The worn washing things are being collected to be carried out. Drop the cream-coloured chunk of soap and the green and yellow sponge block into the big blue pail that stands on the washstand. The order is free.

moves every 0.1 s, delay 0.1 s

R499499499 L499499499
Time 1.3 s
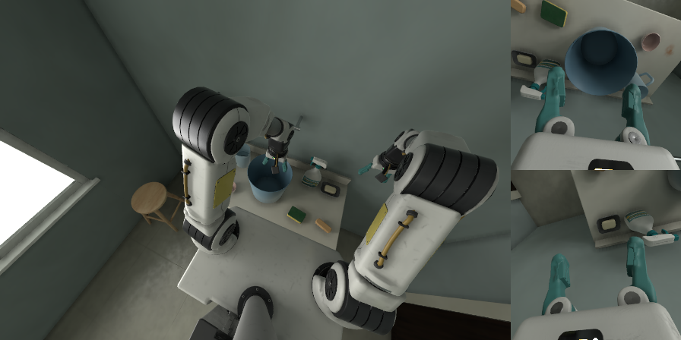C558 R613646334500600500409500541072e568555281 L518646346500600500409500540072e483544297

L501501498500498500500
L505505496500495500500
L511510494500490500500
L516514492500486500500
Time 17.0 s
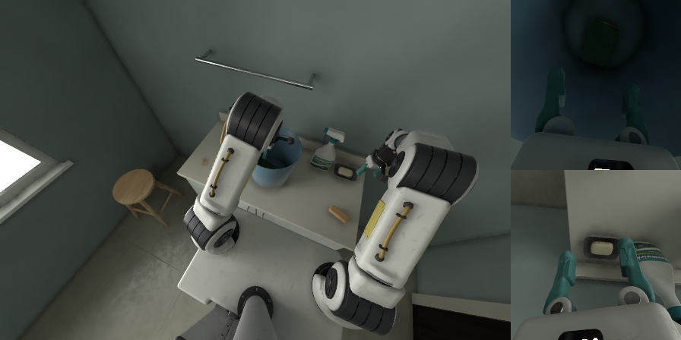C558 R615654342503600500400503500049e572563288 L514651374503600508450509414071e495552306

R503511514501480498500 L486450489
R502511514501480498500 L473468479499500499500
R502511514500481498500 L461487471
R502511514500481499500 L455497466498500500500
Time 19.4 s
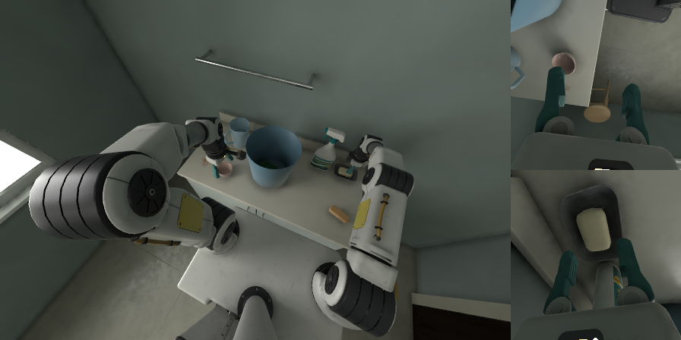C558 R619683368507599508460510409049e583597301 L469634336505600502450505413071e460541268

hold
R499498498
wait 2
R500499499
hold
R501503500
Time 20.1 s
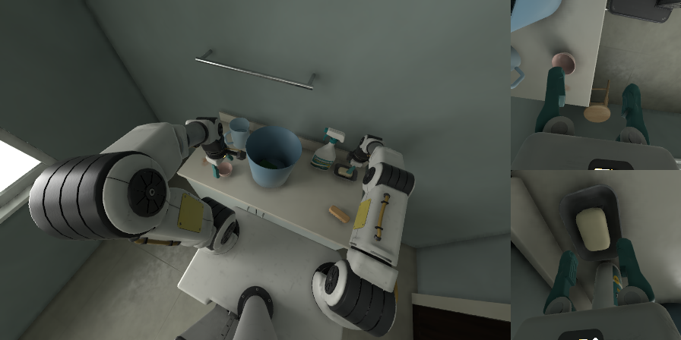C558 R619683368507599508460510409049e583596301 L469634336505600503450505413071e460541268

R502510502
R502515502
R502518502501500499500
R502517502
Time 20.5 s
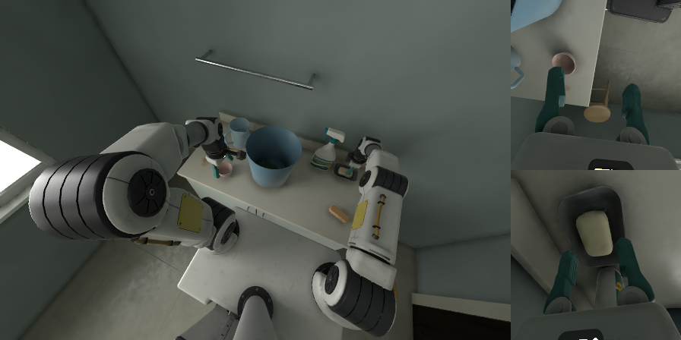C558 R620688369507599508460510409049e584603301 L469634336505600503450505413071e460541268

R501515501
R500513500
R500513499
R500512499
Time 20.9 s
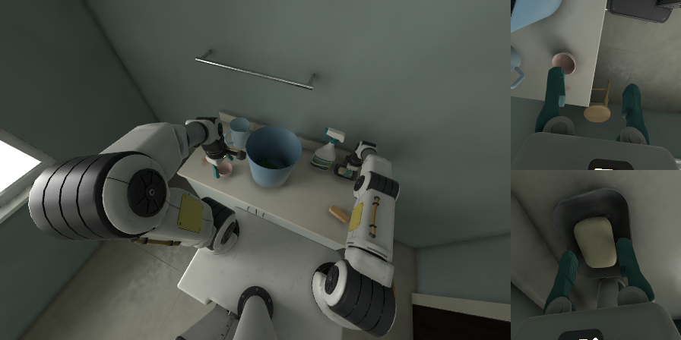C558 R620695370508599508460510409049e584611302 L469634336505600503450505413071e460541268

R500509499
R499506499
R500503499
R500502499
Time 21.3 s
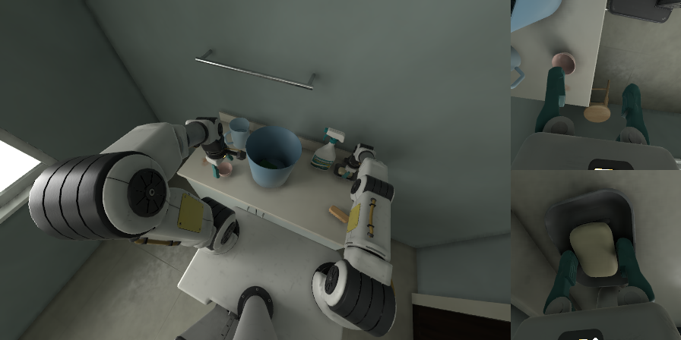C558 R620698370508599508460511409049e584614301 L469634336505600503450505413071e460541268

hold
hold
hold
R499499499500500500460
R499499499500500500460
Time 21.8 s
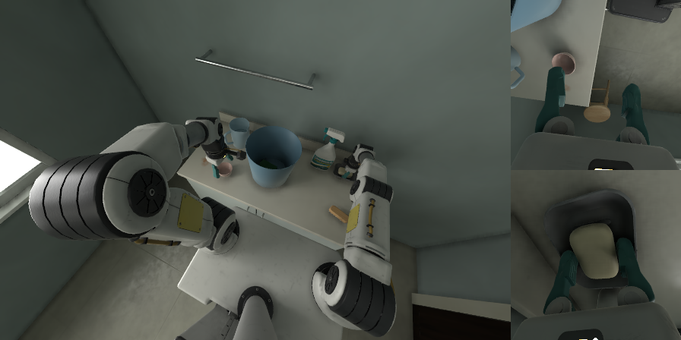C558 R621698370508599508460510409049e584615301 L469634336505600502450505413071e460541268

R499499499500500500460
hold
R500499498500500500460
R500499498500500500490
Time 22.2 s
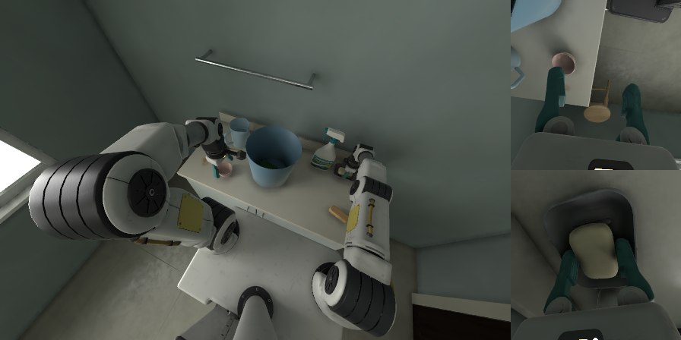C558 R620698370508599508460510409044e583615301 L469634336505600503450505413071e460541268

R500499499500500500490
R500499499500500500490
hold
hold
hold
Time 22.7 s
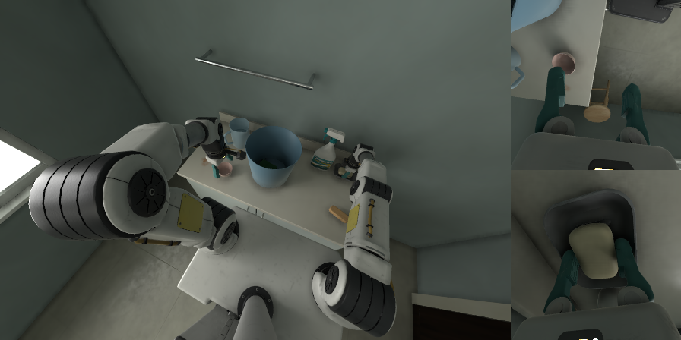C558 R621698370507599508460510409044e584616301 L469634336505600503450505413071e460541268

hold
R499490498
R498479497
R497465495
R494455491501499500500
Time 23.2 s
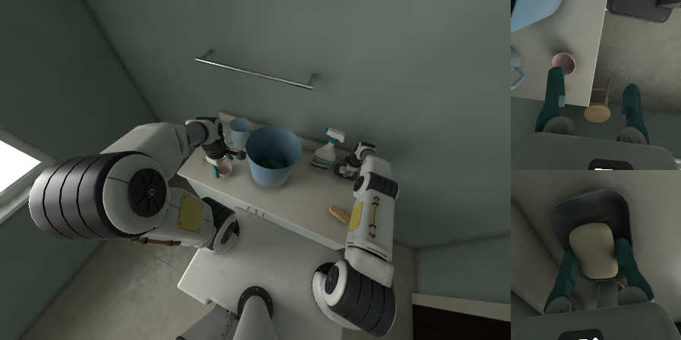C558 R620691369508599508460511409044e584604301 L469634336505600502450505413071e460541267

R489453482501499501500
R482457473501499502500
R476461469501499502500
R471462471501499502500
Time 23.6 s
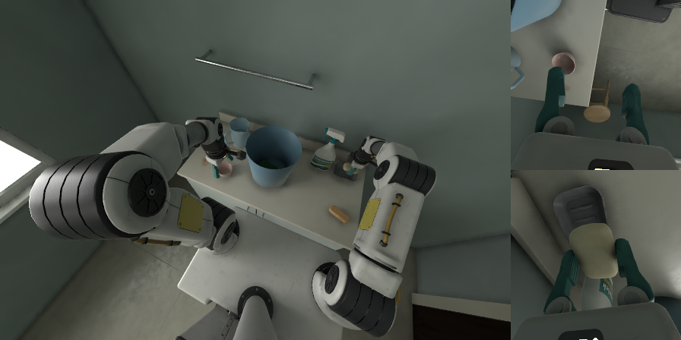C558 R613673360507599511461513409044e581578295 L469634336505600502450505413071e460541268

R466463477501498502500
R462464482501498502500
R458466487501499502500e475467481
R455467492502499502500
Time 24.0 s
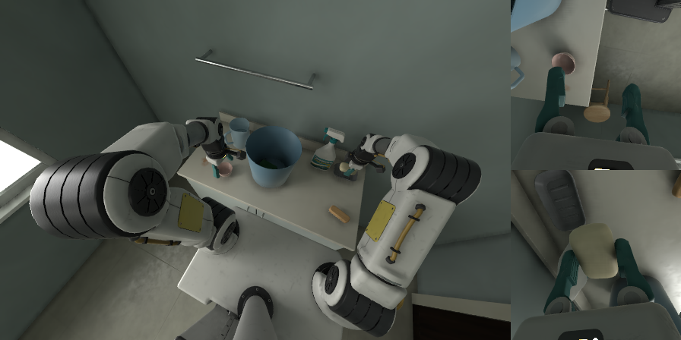C558 R598658352504599514462515409044e573560285 L469634336505600502450505413071e460541268

R454470497502498502500
R453472501501498502500
R452473504501498502500
R452474506502499502500
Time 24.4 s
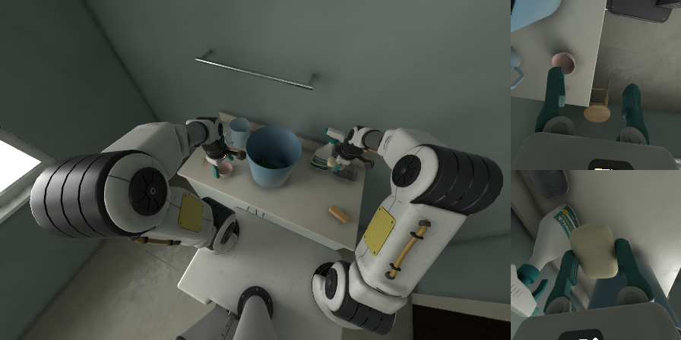C558 R579647352502599517464517408044e564552279 L469634336505600502450505413071e460541268

R451474507502499501500
R450476508502498501500
R449478510502498502500
R450481512502499502500
